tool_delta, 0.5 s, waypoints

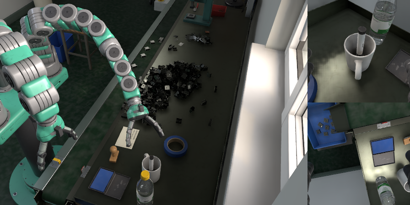R -303 764 568, 0 100 0, 48 0 88, 126, tips 0 -75 146, 12 74 147, -12 74 147. L -15 918 747, 30 54 -78, -93 -1 -37, 126, tips 0 75 145, 12 -74 147, -12 -74 147. Camera 1072, 2 69 73, 100 -2 0

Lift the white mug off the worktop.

R500500500 L492501517500504502500
